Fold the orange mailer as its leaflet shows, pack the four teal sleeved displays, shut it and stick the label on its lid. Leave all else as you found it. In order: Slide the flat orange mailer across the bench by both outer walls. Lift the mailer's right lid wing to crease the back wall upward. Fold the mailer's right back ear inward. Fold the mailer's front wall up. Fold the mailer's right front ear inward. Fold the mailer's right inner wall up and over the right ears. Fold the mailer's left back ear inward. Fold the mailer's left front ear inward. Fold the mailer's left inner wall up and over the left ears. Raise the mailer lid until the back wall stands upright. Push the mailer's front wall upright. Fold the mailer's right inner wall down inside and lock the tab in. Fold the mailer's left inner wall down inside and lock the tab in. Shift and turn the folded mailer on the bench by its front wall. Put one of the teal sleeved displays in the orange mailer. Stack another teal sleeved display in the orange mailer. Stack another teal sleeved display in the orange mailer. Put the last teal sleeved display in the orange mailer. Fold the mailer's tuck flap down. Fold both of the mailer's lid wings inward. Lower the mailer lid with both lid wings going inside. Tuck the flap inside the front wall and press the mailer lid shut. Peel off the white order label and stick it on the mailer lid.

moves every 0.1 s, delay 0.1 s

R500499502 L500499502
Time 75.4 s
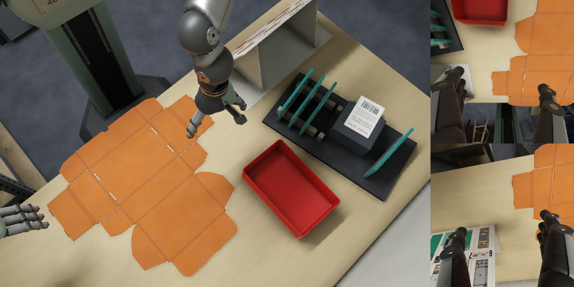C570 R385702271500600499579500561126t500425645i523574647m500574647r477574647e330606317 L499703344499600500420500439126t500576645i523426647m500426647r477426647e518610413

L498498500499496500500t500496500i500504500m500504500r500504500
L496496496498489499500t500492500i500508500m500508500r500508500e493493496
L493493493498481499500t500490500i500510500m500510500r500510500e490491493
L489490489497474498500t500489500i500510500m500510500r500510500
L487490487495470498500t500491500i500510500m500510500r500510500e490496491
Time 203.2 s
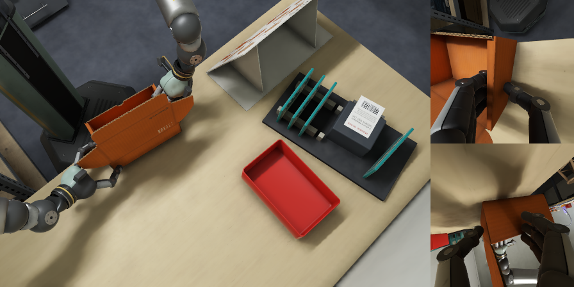C570 R422739326543550575421481559067t500457645i523541647m500542647r477542647e348634282 L463743369463590475574544550004t500510642i523489645m500488645r477488646e452640443

R499494501t500497500i500503500m500500499r500502500 L497501500507500490500
R498493500i500504500m500502500r500504500 L496501500508500488500
R496493498m500503500 L497501500509500487500
R494496496r500502500 L498502500509500487500
R494498495m500502500 L498503501509500487500
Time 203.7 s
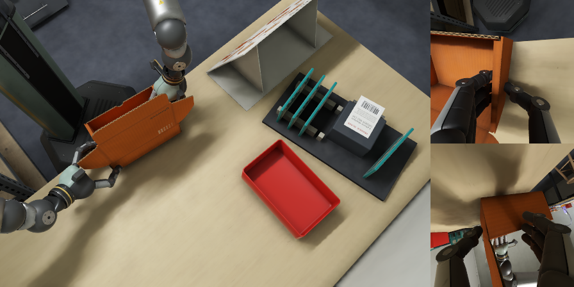C570 R421737326544551574421481559071t500455645i523544647m500543646r477544647e347632281 L462744369482598488581522554004t500511642i523490645m500489645r477489645e450637438

R495500495 L498505501509500487500
R496500496 L498505501508500488500
L499505501505500493500t500479488i500511495m500509497r500511495
hold
hold
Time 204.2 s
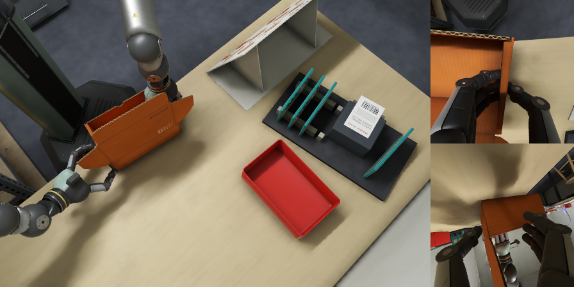C570 R419737323544551574421481559073t500454645i523545647m500544646r477544647e346631281 L462744369500600500583501556004t500511643i523490644m500490644r477490644e446635432

hold
hold
hold
R500500500
hold
hold
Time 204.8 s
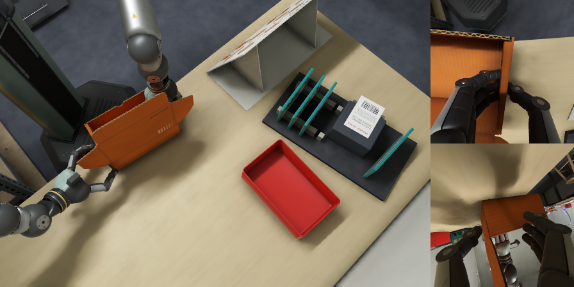C570 R420737323544551574421481559073t500454645i523545647m500544646r477544647e347632281 L462744369499600500583501556004t500511643i523490644m500490644r477490644e446635432

R495498497t500501500m500499500 L500502502t500480489i500509497m500508498r500510497
R490496493t500504500i500496500m500495500r500496500 L500500502t500490496i500504499m500503499r500504499
R485495489t500508500i500493500m500492500r500493500 Lt500501500i500501500m500501500r500501500
R482494489t500511500i500490500m500489500r500489500 Li500500499m500499500r500500499
R479492493503500500500t500512500i500488500m500489500r500488500 Li500499500r500499500
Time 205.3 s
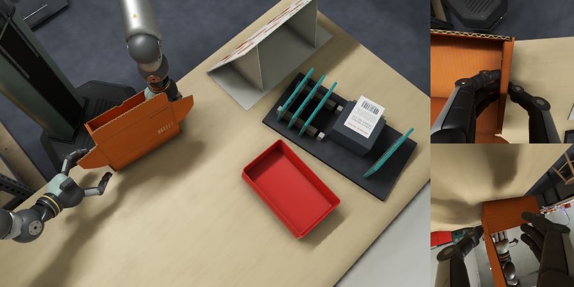C570 R414735319544551574421481559060t500460645i523539647m500538646r477539647e344628281 L462744369499600500583501555007t500514643i523490645m500489644r477489644e447635432

R477489500506499501500t500512500i500488500m500488500r500488500 L500499503t500500499m500499500
R476486507508498502500t500511500i500488500m500490500r500489500 L500492502t500501500i500498500m500498500r500498500
R477484514510498502500t500508498i500496499m500496499r500496499 L500484502t500505500i500493500m500494500r500494500
R477483517511498502500t500501500i500499500m500499500r500499500 L500476502t500508501i500492501m500493501r500490502
R478483517511498502500t500502500i500497500m500498500r500498500 L499471504t500505501i500496501m500496501r500494502
